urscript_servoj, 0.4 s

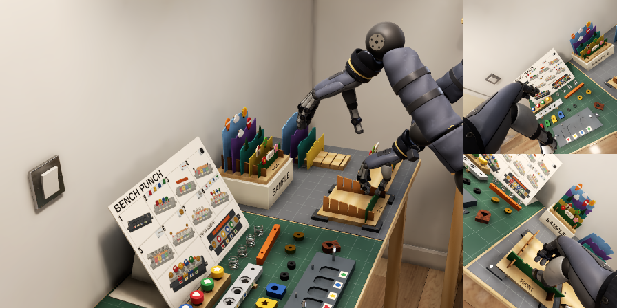R joints 43 9 -91 108 1 -93 84, 391 90 86, 9 2 -100, 98 16 9, 13, tips 15 33 124, 21 61 125, 4 61 125, -12 61 122, -28 62 110. L joints 3 73 39 118 79 -100 17, 404 459 432, 0 0 -100, -100 0 0, 96, tips 15 12 123, 21 -106 124, 4 -106 125, -13 -107 122, -28 -104 102. Torso joints 812. Base. Camera 50 1599 929, 42 -80 -43, -89 -45 -4
servoj([0.7538, 0.1503, -1.5836, 1.8793, 0.0175, -1.6162, 1.4711]) # right
rq_move(220) # right
set_thumb([0.015, 0.033, 0.124]) # right
set_index([0.021, 0.061, 0.125]) # right
set_middle([0.004, 0.061, 0.125]) # right
set_ring([-0.012, 0.061, 0.122]) # right
set_little([-0.028, 0.062, 0.110]) # right
servoj([0.0550, 1.2723, 0.6768, 2.0602, 1.3812, -1.7420, 0.2954]) # left
rq_move(0) # left
set_thumb([0.015, 0.012, 0.123]) # left
set_index([0.021, -0.106, 0.124]) # left
set_middle([0.004, -0.106, 0.125]) # left
set_ring([-0.013, -0.107, 0.122]) # left
set_little([-0.028, -0.104, 0.102]) # left
set_torso([0.812])
set_base([0.000, 0.000, 0.0000])

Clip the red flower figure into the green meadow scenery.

servoj([0.7574, 0.1507, -1.5777, 1.8879, 0.0225, -1.6256, 1.4660]) # right
rq_move(209) # right
set_thumb([0.015, 0.028, 0.125]) # right
set_index([0.021, 0.067, 0.127]) # right
set_middle([0.004, 0.058, 0.122]) # right
set_ring([-0.012, 0.061, 0.121]) # right
set_little([-0.028, 0.063, 0.110]) # right
set_base([0.000, 0.000, -0.0002])
